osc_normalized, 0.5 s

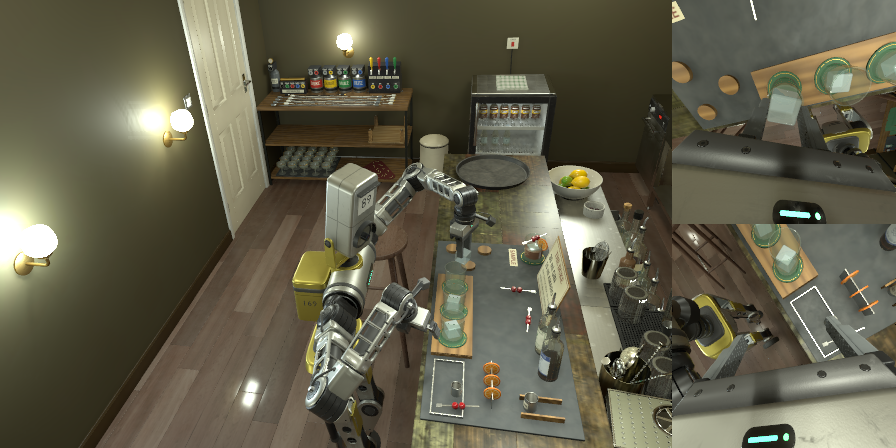R 275 -232 222, 18 46 -87, 93 -36 0, 110. L 400 187 187, 2 0 -100, -47 -88 -1, 39. Base. Camera 361 -1300 1249, -22 82 -54, 98 20 -8

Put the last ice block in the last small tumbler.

[0.000, 0.000, 0.000, 0.000, 0.000, 0.000, -1.00, -0.106, 0.017, -0.083, 0.009, 0.009, 0.008, 0.35, 0.000, 0.000, 0.000]
